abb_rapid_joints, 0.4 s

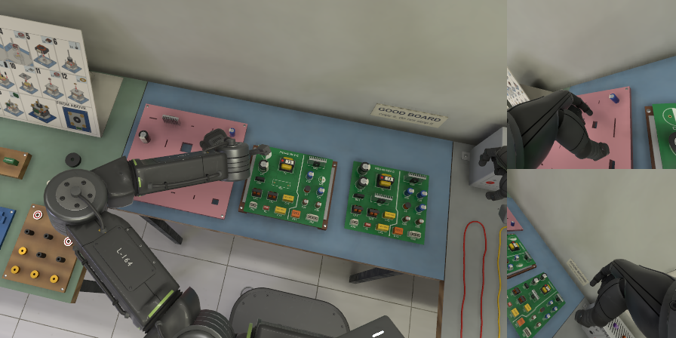R joints 153 59 -122 121 103 -69 44, 439 -199 356, 0 0 -100, 97 26 0, 29, tips 13 10 104, 12 68 105, 6 37 63, -8 34 56, -18 32 50. L joints 106 60 -123 122 51 -80 111, 487 297 83, -1 -1 -100, -75 -66 1, 34, tips 13 -7 104, 13 -72 105, 5 -36 62, -8 -34 54, -18 -33 49. Torso joints 669. Base. Camera 152 145 1009, 31 7 -95, 22 -98 0
T_ROB_R: MoveAbsJ [153.1,59.1,-121.6,121.3,102.5,-68.8,44.0], vmax, fine, tool0;
T_ROB_R: g_MoveTo 29.5;
T_ROB_R: Set_thumb [12.5,10.2,104.3];
T_ROB_R: Set_index [12.1,68.0,105.1];
T_ROB_R: Set_middle [5.5,36.6,62.6];
T_ROB_R: Set_ring [-8.1,33.6,55.6];
T_ROB_R: Set_little [-17.8,32.5,50.2];
T_ROB_L: MoveAbsJ [106.4,60.2,-123.1,121.5,50.8,-79.9,110.5], vmax, fine, tool0;
T_ROB_L: g_MoveTo 34.3;
T_ROB_L: Set_thumb [12.5,-7.1,104.4];
T_ROB_L: Set_index [12.8,-71.7,105.4];
T_ROB_L: Set_middle [5.2,-36.4,61.6];
T_ROB_L: Set_ring [-8.5,-34.2,54.1];
T_ROB_L: Set_little [-17.9,-32.7,49.1];
Set_torso [669.5];
Set_base [0.0,0.0,0.0];

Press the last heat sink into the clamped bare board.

T_ROB_R: MoveAbsJ [153.1,59.0,-121.5,121.1,102.7,-68.9,43.9], vmax, fine, tool0;
T_ROB_R: Set_thumb [12.5,10.3,104.3];
T_ROB_R: Set_index [12.1,68.4,105.1];
T_ROB_R: Set_middle [5.5,36.6,62.3];
T_ROB_R: Set_ring [-8.2,34.0,55.1];
T_ROB_R: Set_little [-17.6,32.5,50.3];
T_ROB_L: MoveAbsJ [107.2,53.4,-128.7,89.0,66.3,-81.1,119.0], vmax, fine, tool0;
T_ROB_L: g_MoveTo 34.2;
T_ROB_L: Set_thumb [12.6,-7.3,104.2];
T_ROB_L: Set_index [12.6,-71.0,104.8];
T_ROB_L: Set_middle [5.1,-36.3,61.8];
T_ROB_L: Set_ring [-8.4,-34.2,55.6];
T_ROB_L: Set_little [-17.9,-32.9,50.2];
Set_torso [668.3];
Set_base [0.0,0.1,0.0];
